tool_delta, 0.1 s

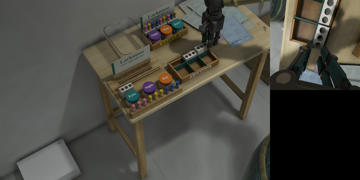R 243 1247 1135, 0 100 -1, -50 1 87, 25. Camera 1324, -5 81 58, 100 6 0

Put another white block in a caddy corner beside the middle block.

R500500511500500500490
